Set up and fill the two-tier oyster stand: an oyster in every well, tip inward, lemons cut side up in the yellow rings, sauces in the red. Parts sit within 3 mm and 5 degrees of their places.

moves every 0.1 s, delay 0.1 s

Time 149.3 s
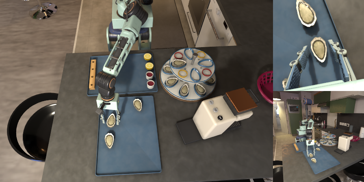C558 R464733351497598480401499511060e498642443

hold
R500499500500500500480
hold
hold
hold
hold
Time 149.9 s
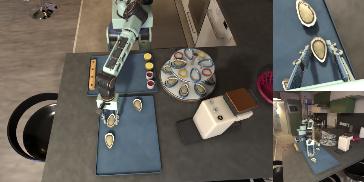C558 R463733351497598480401499511044e498642443

hold
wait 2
R501489500
R505477502
R518469509500499500500
R533468516
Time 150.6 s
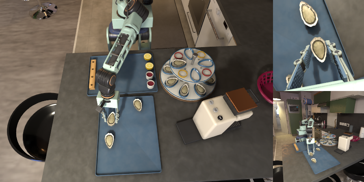C558 R464729351497598480401499511043e499639444

R546472521500498500500
R551477524501498500500e540473525
R553481526501498500500e540478527
R556482526501498500500
R556483527501497500500
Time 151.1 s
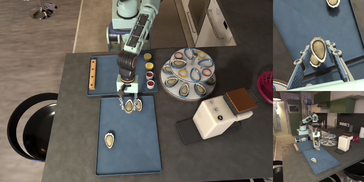C558 R491714363497598479400499508043e518623457

R555483526501497500500
R555483526501498500500e529485531
R556483526501498500500e527488531
R557483526501497500500e524489531
R555483526501497500500e521491530
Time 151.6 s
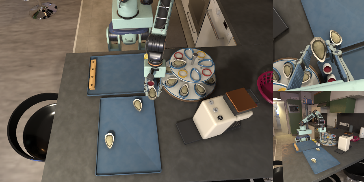C558 R521705378498598479400499503043e534613474

R554483526501498500500e519492530
R555483526501498500500e516493529
R555483526500497500500e515495528
R555483526500497499500e515497526
R555484526501498499500
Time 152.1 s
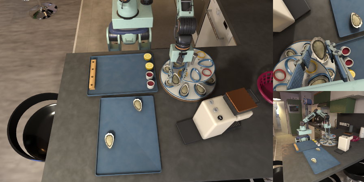C558 R551695392499598479400498498043e544608491

R553488526501498500500
R549496523500498500500
R542505520500498500500
R527514513
R513518506e508510503
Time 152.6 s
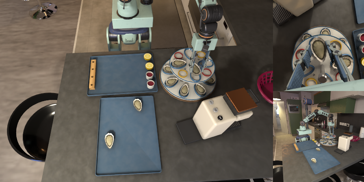C558 R576693404499598480400498495043e551610501

R504512502500499499500e504506501
R500504500e501502500
R500500500
hold
R500501500
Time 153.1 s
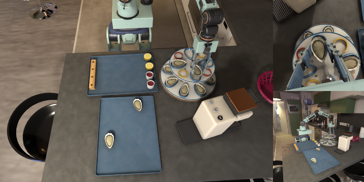C558 R578697405500598480400498494043e553612502

R499505499
R498509498500501500500
R498512498
R499511499
R500506500
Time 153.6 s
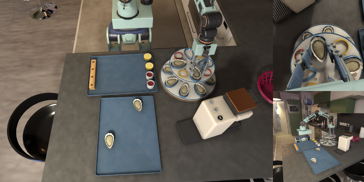C558 R578701404499598480400498495043e554614501

hold
hold
R500501500
R500501500500500500512
hold
hold
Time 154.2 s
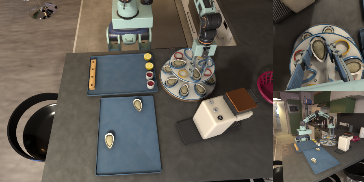C558 R578702404499598479400498495044e554614501

hold
hold
hold
R499487500
R495475498501500500504
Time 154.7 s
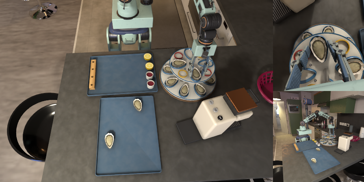C558 R578702404499598480400498495056e554614501

R478474492502498500500
R459484485503496500500e484488485
R447502480504495500500e484493478
R443518479505495501500
R441526479505495501500
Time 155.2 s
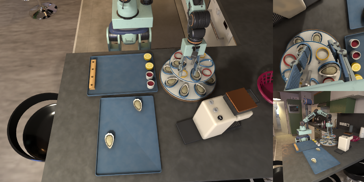C558 R559695398500599485401499489060e548609496

R440528479504495501500
R441527480504495501500e482510467
R441527480504495501500e481514465
R441528479504495501500e477515464
R441527479503495501500e475517464
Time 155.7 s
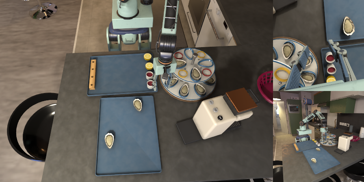C558 R527710387500600494402499479060e537613477

R443525481503495501500e474519466
R447523483503495501500e473520469
R459518486502497501500
R472513491501498501500
R487506495
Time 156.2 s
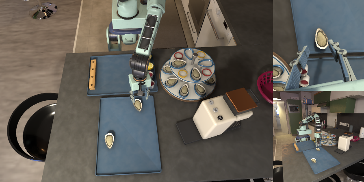C558 R502722378499600500404499472060e523623459

hold
R500499500500500500500
hold
hold
R501511500
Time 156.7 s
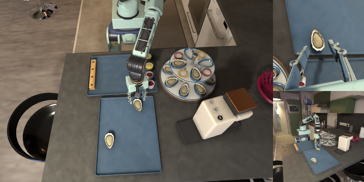C558 R498723377499600500404499471060e521624457

R501521501
R501525501
R501520501
R500512501
R500506500
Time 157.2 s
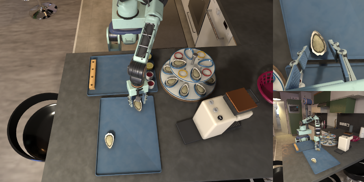C558 R499733377499600500404499471060e521628456

R500503500
hold
R500500500500500500480
hold
hold
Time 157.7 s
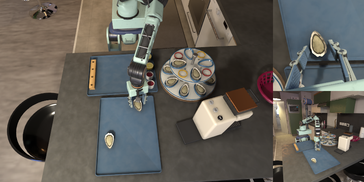C558 R499734377499600500404499471058e521629455

hold
hold
hold
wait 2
R500487500
R502473501500501500500e503489506
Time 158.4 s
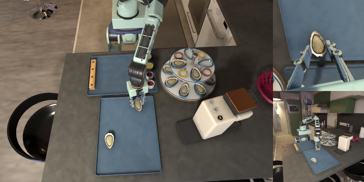C558 R499734377499600500404499471043e521629455

R507459504500504500500e506482512
R515453508500507500500e510478517
R527453514501514500500
R539460519501520500500
R550470523501525500500
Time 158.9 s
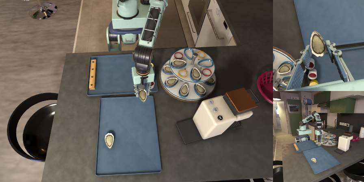C558 R507711382499600500401499487043e526619463

R556478525501528500500
R559481525501529500500e530496530
R560482523500530500500e529500528
R561482520500530500500e525503524
R561482517501529499500e521507519
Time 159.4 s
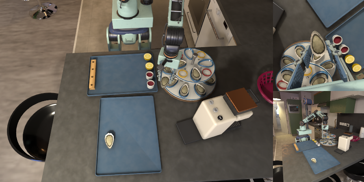C558 R535700393499600500406499533043e541613480

R561483514501529499500
R563483513500529500500
R562483513500529500500
R561483514500529499500
R558483520501529499500e510514503
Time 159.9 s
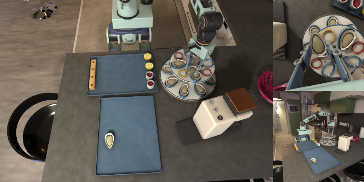C558 R569690401498600500437498577043e550619487

R555484528501529499500e512511509
R546492537500527499500
R534502542500523500500
R521516540500518500500
R512526531501512500500
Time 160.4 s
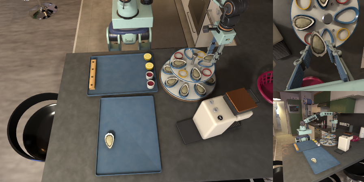C558 R596686420499600501485499599043e557622496

R505529519501506500500
R502525507500503500500
R500515502500501500500
hold
hold
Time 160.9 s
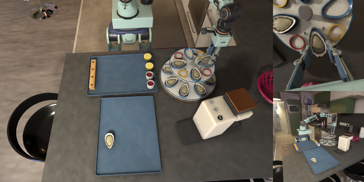C558 R598698427499600501494498600043e562624506

hold
R500505499
R499510498499500500500e503506503
R499512498e504508504
R500510500
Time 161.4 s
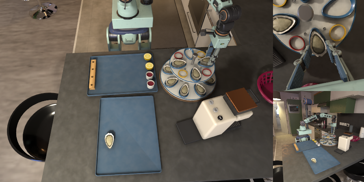C558 R598701426499600501494499600043e562625506

R500506500
hold
hold
R500500500500501500512
hold
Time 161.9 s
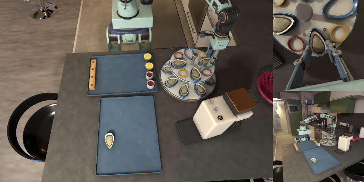C558 R598703427499600501494499600043e563626507

hold
hold
hold
hold
R500487498500499500500
R498475494500498500504
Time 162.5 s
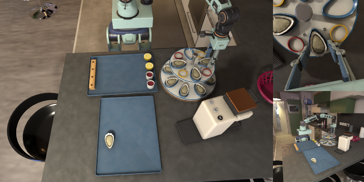C558 R598702427499600501494499600056e563626507

R491471478500496501500
R483475460499493503500
R473486449499490504500
R465497448500487504500
R456505452499485504500e484512463
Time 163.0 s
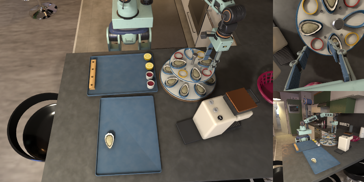C558 R589690409494600499482500598060e557626492

R449510456498484505500
R444512464497484505500
R440512469497484505500
R438512474497484505500e496494499
R436512476496483505500e498495500
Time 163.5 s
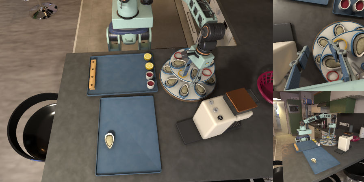C558 R560696388486599494453499588060e550628479

R436512478496483506500
R436512479496483506500
R437512478495483505500
R436513476495483505500
R439513474494482505500e484495486
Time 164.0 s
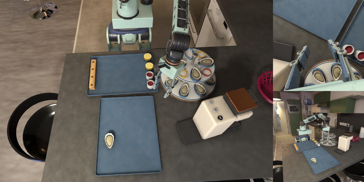C558 R525703376482597482428499569060e546624477

R440513471494481505500e481497483
R442513467494481504500e474498478
R444513463493481504500e468498474
R446514460493480503500e462501472
R450514458492480503500
